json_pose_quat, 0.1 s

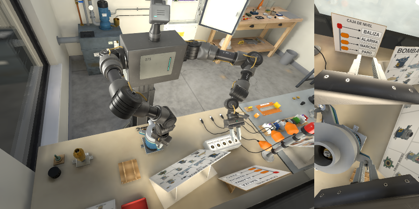R 472 -81 169, 1 0 -100, 82 57 0, 13. L 616 353 258, 78 -7 -62, -9 -100 0, 32. Base. Camera 849 -350 1082, -57 31 -76, 36 93 11
{"right": {"position": [0.472, -0.081, 0.169], "rotation": [0.003, 0.461, 0.887, 0.000], "gripper": 0.013}, "left": {"position": [0.616, 0.353, 0.258], "rotation": [0.019, 0.899, -0.039, 0.437], "gripper": 0.032}, "base": [0.000, 0.000, 0.000]}

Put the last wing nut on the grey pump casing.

{"right": {"position": [0.471, -0.081, 0.167], "rotation": [0.003, 0.462, 0.887, -0.001], "gripper": 0.000}}
